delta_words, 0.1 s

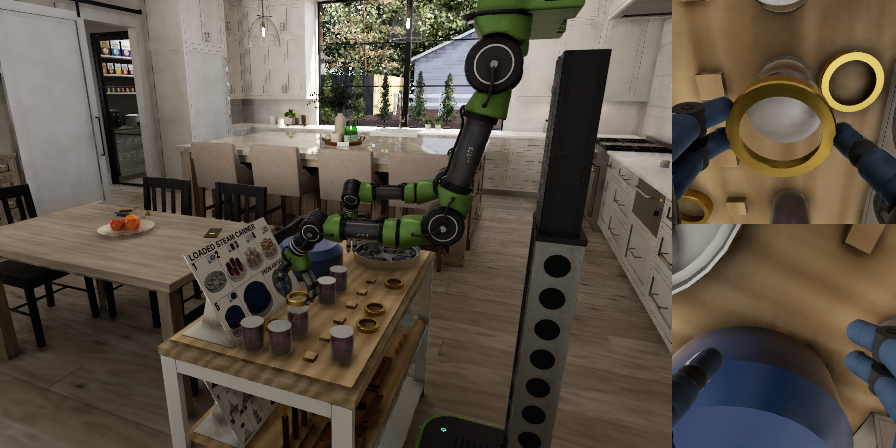R 55 577 1614, 1 100 -2, 9 -2 -100, 84, tips 0 -51 145, 12 50 147, -12 50 147. L -115 580 1164, 2 100 -1, -87 2 50, 64, tips 0 40 145, 12 -41 147, -12 -42 147. Base. Camera 1516, 0 29 96, 100 0 0

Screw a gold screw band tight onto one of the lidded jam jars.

R right 0 close 1t500500500i500500500m500500500 L left 2 down 28 tipaway 0 close 15t500471493i500526495m500526495 B500500500
